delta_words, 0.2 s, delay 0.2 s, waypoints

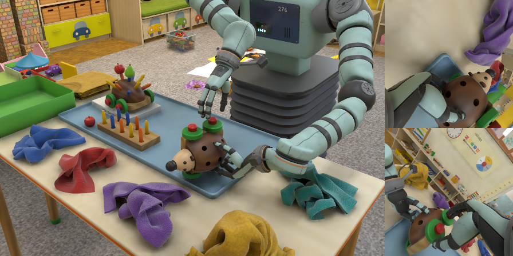R 52 425 879, -8 99 -9, -64 -12 -76, 57, tips 13 6 105, 20 75 106, 6 77 106. L 52 522 820, -80 -20 56, 16 -98 -11, 34, tips 13 -7 104, 13 -70 105, 6 -38 53. Base. Camera 609, 0 47 88, 100 1 0

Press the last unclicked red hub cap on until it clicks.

R right 2 down 6 tipaway 4 tipright 2 close 19t500509500i500489500m500488500 L right 0 tipaway 0 close 16t499473495i502522498m500500500 B500500500
